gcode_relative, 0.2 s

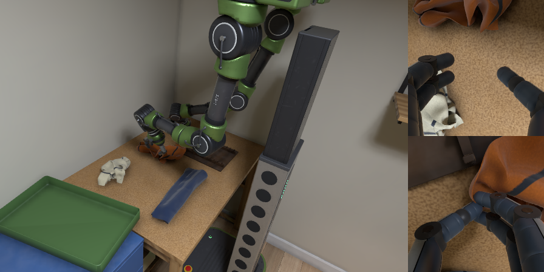R 468 -181 42, 3 0 -100, 24 97 1, 0, tips 0 -1 144, 12 6 146, -12 1 146. L 455 88 142, 29 -34 -89, -95 0 -31, 49, tips 0 34 145, 12 -33 147, -12 -33 147. Base. Camera -227 986 939, 36 -77 -52, -86 -49 13

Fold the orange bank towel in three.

T1 G91 G1 X0.3 Y-3.0 Z12.9 A0.0 B0.0 C0.0 S0.4
T2 G91 G1 X0.0 Y0.0 Z0.0 A0.0 B0.0 C0.0 S49.7
